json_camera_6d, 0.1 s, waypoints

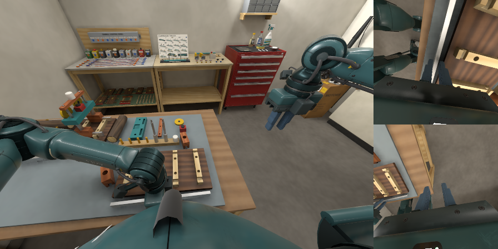R 286 3 403, 0 74 67, 100 -5 6, 30. L -86 243 419, 0 73 68, -11 -67 73, 16. Base. Camera 512, 0 -74 -67
{"right": {"position": [0.286, 0.003, 0.403], "rotation": [-0.082, -0.669, 0.738, 0.997, -0.053, 0.063], "gripper": 0.030}, "left": {"position": [-0.086, 0.243, 0.419], "rotation": [-0.994, 0.076, -0.084, -0.113, -0.674, 0.730], "gripper": 0.016}, "base": [0.000, 0.000, 0.000]}

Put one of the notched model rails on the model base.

{"right": {"position": [0.287, 0.003, 0.403], "rotation": [-0.082, -0.674, 0.734, 0.997, -0.053, 0.062], "gripper": 0.030}, "left": {"position": [-0.086, 0.257, 0.431], "rotation": [-0.994, 0.071, -0.088, -0.113, -0.670, 0.734], "gripper": 0.016}, "base": [0.000, -0.001, 0.000]}
